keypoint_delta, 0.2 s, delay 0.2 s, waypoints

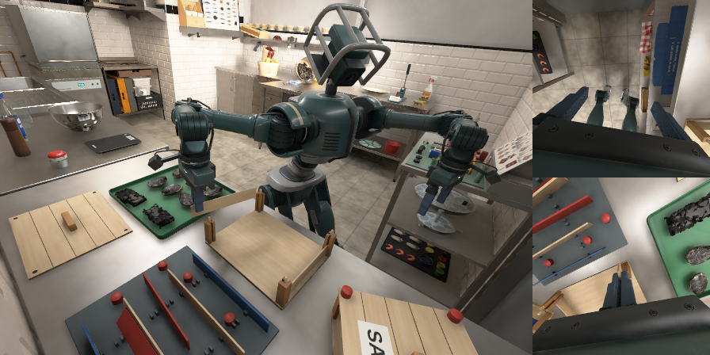R -146 391 495, 0 100 -4, -59 3 81, 3. L 522 390 567, 0 100 0, -82 0 -57, 110. Base. Camera 543, 4 51 86, 100 -8 0

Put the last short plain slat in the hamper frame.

R538511534502501514502500502 L500500500 B500500500
